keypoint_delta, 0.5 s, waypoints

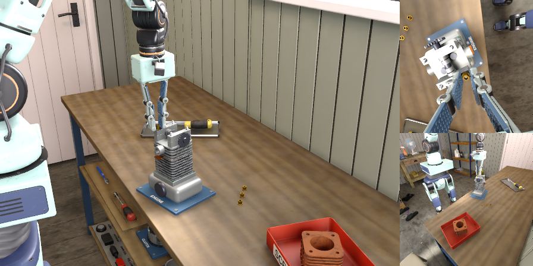R -127 456 1098, 0 100 0, -84 0 -54, 17. Base. Camera 680, -1 41 91, 100 3 0

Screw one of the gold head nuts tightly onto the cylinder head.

R501500500463500518534500483
